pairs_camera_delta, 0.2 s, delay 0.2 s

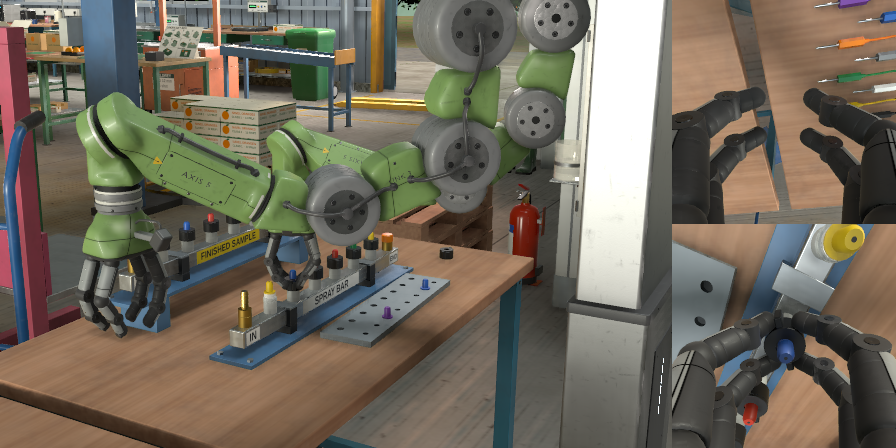R -79 103 1710, 0 97 25, -100 -2 6, 11, tips 19 -13 146, 18 14 146, -18 14 146, -18 -10 146. L -278 125 1208, 0 97 26, -63 20 -75, 28, tips 18 22 147, 18 -22 146, -18 -22 147, -18 22 147. Base. Camera 633, 0 -97 -26

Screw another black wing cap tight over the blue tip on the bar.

R: position x=+1 y=-19 z=-2 rotation rx=-0.3 ry=-0.8 rz=+0.0 grip=+11 thumb thumb_x=+0 thumb_y=-7 thumb_z=+0 index index_x=+0 index_y=+7 index_z=+0 middle middle_x=+0 middle_y=+7 middle_z=+0 ring ring_x=+0 ring_y=-10 ring_z=+0 | L: position x=+0 y=+0 z=+0 grip=+1 thumb thumb_x=+0 thumb_y=+1 thumb_z=+0 index index_x=+0 index_y=+1 index_z=+0 middle middle_x=+0 middle_y=+0 middle_z=-1 ring ring_x=+0 ring_y=+0 ring_z=-1 | base forward=+0 left=+0 turn_left=+0.0
